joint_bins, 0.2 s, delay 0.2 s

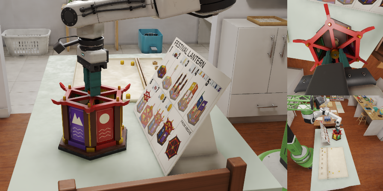R joints -68 82 104 97 -80 -77 125, 761 139 169, 0 0 -100, -40 92 0, 27. Torso joints 512. Base. Camera 767 1096 557, -15 -91 -39, -99 15 2

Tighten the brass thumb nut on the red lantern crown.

128 127 126 128 129 126 171 0 127 128 128 128
